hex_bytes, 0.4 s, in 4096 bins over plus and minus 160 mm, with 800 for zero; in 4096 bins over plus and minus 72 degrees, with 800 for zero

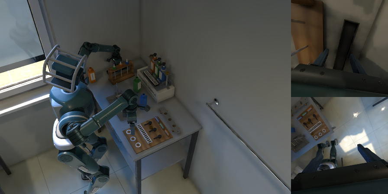R -64 1168 924, 0 100 0, 16 0 -99, 110. L -237 1610 1904, 0 100 0, -46 0 89, 66. Base. Camera 1640, 1 72 69, 100 -1 0

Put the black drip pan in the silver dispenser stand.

80080080080080080000080280084D800800800671800800800
